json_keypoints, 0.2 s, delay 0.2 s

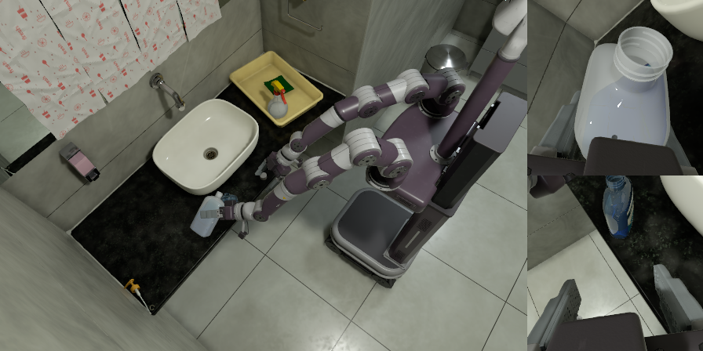R 439 406 139, 27 63 -73, 92 -40 0, 80. L 519 647 141, 80 51 -31, 1 -53 -84, 60. Camera -66 916 1442, 35 -35 -87, -78 -63 -6
{"right": {"points": [406.3, 330.1, 226.2, 393.2, 426.0, 139.4, 484.9, 385.8, 138.9]}, "left": {"points": [423.1, 585.4, 178.1, 519.7, 625.2, 106.6, 518.7, 668.2, 174.6]}}

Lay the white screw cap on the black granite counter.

{"right": {"points": [406.1, 330.2, 226.4, 393.1, 426.1, 139.5, 484.8, 385.9, 139.1]}, "left": {"points": [424.6, 570.7, 160.1, 521.1, 626.5, 103.0, 520.3, 650.9, 170.2]}}
